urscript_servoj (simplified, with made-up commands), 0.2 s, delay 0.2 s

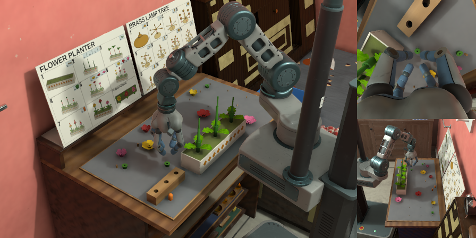R joints 23 -89 33 102 0 45 55, 376 297 93, -1 -1 -100, 98 19 -1, 30, tips 0 -24 158, 24 0 158, 0 25 157, -24 0 157. Torso joints 583. Camera -588 1130 1089, 61 -56 -57, -67 -74 1
servoj([0.4051, -1.5468, 0.5830, 1.7827, -0.0067, 0.7897, 0.9568])
rq_move(208)
set_thumb([0.000, -0.024, 0.158])
set_index([0.024, 0.000, 0.158])
set_middle([0.000, 0.025, 0.157])
set_ring([-0.024, 0.000, 0.157])
set_torso([0.583])

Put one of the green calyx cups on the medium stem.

servoj([0.4065, -1.5527, 0.6457, 1.8041, 0.0002, 0.6915, 1.0226])
set_index([0.025, 0.000, 0.158])
set_ring([-0.025, 0.000, 0.157])
